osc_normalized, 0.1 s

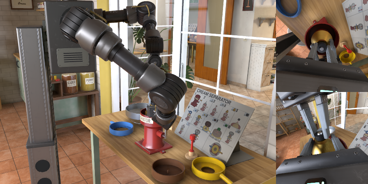R 435 22 225, 6 99 -10, 100 -7 0, 58. L 435 23 251, 1 1 -100, 85 -53 0, 30. Base. Camera 28 -1229 678, 24 93 -28, 97 -25 0

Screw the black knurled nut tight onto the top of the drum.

[0.000, 0.000, 0.000, 0.000, 0.000, 0.000, 0.01, 0.001, -0.001, 0.000, -0.012, 0.006, -0.151, 1.00, 0.000, 0.000, 0.000]
